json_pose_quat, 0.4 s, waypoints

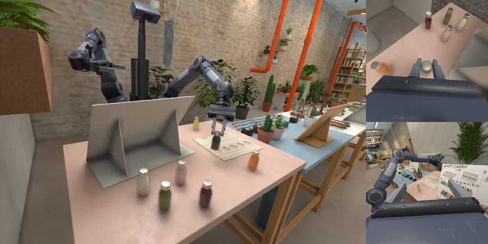R 324 -157 338, 42 90 -7, 90 -43 -9, 110. L 735 229 137, 60 -41 -68, -57 -82 0, 28. Base. Camera 1312 -148 403, -88 33 -33, 32 94 9
{"right": {"position": [0.324, -0.157, 0.338], "rotation": [0.392, -0.635, -0.363, -0.557], "gripper": 0.110}, "left": {"position": [0.735, 0.229, 0.137], "rotation": [0.117, 0.876, -0.274, 0.380], "gripper": 0.028}, "base": [0.000, 0.000, 0.000]}

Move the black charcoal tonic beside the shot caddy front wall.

{"right": {"position": [0.324, -0.156, 0.338], "rotation": [0.393, -0.635, -0.363, -0.558]}, "left": {"position": [0.749, 0.223, 0.092], "rotation": [0.116, 0.874, -0.274, 0.384], "gripper": 0.016}}
